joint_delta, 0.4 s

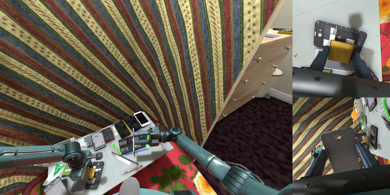R joints 26 18 -40 63 128 -65 -17, 457 3 426, 1 100 -1, 0 -1 -100, 68. L joints 72 48 -120 100 66 -51 149, 370 251 307, 0 0 -100, -100 9 0, 53. Torso joints 12. Base. Camera 115 -10 954, 79 -9 -61, -12 -99 0

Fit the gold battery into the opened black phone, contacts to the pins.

R500500500500500500500497 L495500499505492502506498 B500500500
